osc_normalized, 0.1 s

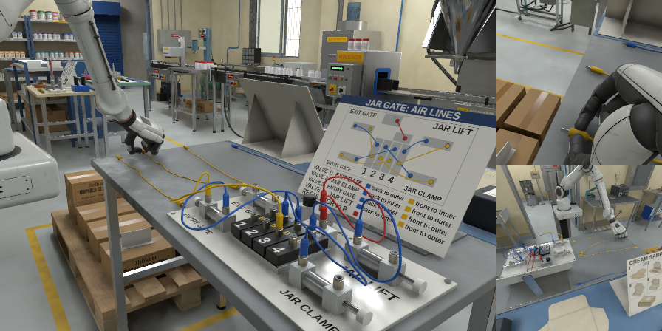R 613 445 7, 7 46 -89, 99 -13 0, 0, tips 26 52 154, 26 79 157, 10 64 88, -15 62 79, -32 59 72. Base. Camera -2 -849 390, 63 72 -29, 76 -65 2

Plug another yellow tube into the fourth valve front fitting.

[0.000, 0.000, 0.000, 0.000, 0.000, 0.000, 1.00, 0.000, -0.025, 0.007, 0.000, 0.026, 0.007, 0.000, 0.000, 0.000, 0.000, 0.000, 0.000, 0.000, 0.000, 0.000, 0.000, 0.000, 0.000]
